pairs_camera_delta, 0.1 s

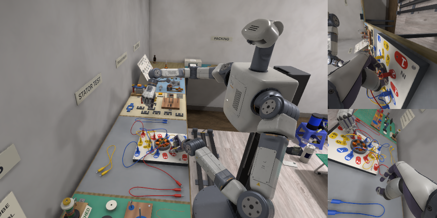R -86 -13 1237, -3 88 48, -34 44 -83, 8, tips 15 30 125, 15 63 125, 6 43 74, -10 40 66, -21 39 59. L 46 223 1038, -72 45 53, -34 45 -83, 8, tips 14 -31 124, 16 -64 125, 6 -43 66, -10 -40 59, -22 -40 54. Base. Camera 744, 3 -88 -48

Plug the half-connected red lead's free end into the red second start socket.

R: position x=-1 y=+0 z=+0 grip=-1 thumb thumb_x=+0 thumb_y=+0 thumb_z=-1 index index_x=+0 index_y=+1 index_z=+0 middle middle_x=+0 middle_y=+0 middle_z=+0 ring ring_x=+0 ring_y=+0 ring_z=+0 little little_x=+1 little_y=+0 little_z=+0 | L: position x=+3 y=-1 z=-2 thumb thumb_x=+1 thumb_y=+0 thumb_z=+1 index index_x=-1 index_y=+1 index_z=+0 middle middle_x=+0 middle_y=+0 middle_z=+4 ring ring_x=+0 ring_y=+0 ring_z=+4 little little_x=+0 little_y=+0 little_z=+3 | base forward=+0 left=+0 turn_left=+0.0
